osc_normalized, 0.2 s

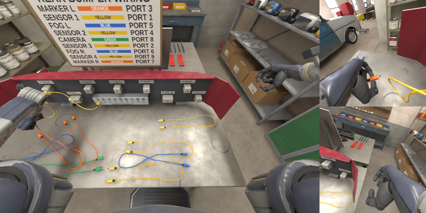R 487 -437 1100, 6 37 -93, 99 -16 0, 14, tips 17 26 106, 17 68 107, 6 43 74, -10 41 65, -21 40 59. L 413 665 910, 29 26 -92, 68 -74 1, 2, tips 18 -34 106, 19 -58 108, 6 -45 62, -10 -43 56, -22 -42 51. Base. Head 0 52. Camera 109 0 1435, 61 0 -79, 0 -100 0

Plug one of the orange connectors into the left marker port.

[-0.002, 0.000, 0.001, 0.000, 0.000, 0.000, 0.69, 0.000, 0.000, 0.000, 0.000, 0.000, 0.000, 0.000, 0.000, 0.000, 0.000, 0.000, 0.000, 0.000, 0.000, 0.000, -0.040, -0.070, 0.189, 0.011, 0.002, -0.366, 1.00, 0.003, -0.014, -0.007, 0.003, 0.015, -0.006, 0.000, 0.000, 0.000, 0.000, 0.000, 0.000, 0.000, 0.000, 0.000, 0.000, 0.000, 0.000, 0.000, 0.000]
